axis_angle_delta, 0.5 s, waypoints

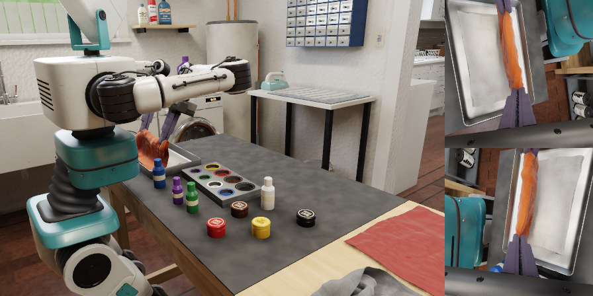R 289 51 110, -43 12 -89, 90 -5 -44, 2. L 297 230 114, -44 -12 -89, -90 5 44, 2. Base. Camera -216 -977 448, 57 76 -31, 79 -61 -3

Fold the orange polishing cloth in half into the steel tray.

right position: 0.8 0.0 -0.5; rotation: -0.11 0.99 0.00 0.5; gripper: 0.0
left position: 0.8 -0.1 -0.6; rotation: -0.10 0.99 -0.03 0.7; gripper: 0.5
base: 0.0 0.0 0.0
